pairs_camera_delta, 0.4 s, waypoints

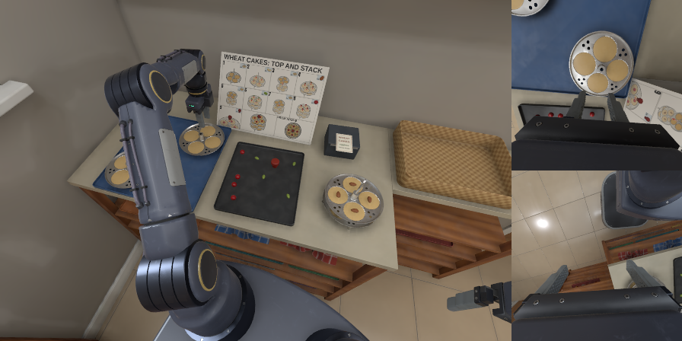R 404 257 399, 0 59 81, -89 -37 27, 110. L -191 -189 876, 0 59 81, 26 -78 57, 40. Base. Head 27 54. Camera 740, 0 -59 -81

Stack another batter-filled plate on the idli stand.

L: position x=-34 y=+12 z=+46 rotation rx=+0.5 ry=+0.2 rz=-0.2 | base forward=+0 left=+0 turn_left=+0.0
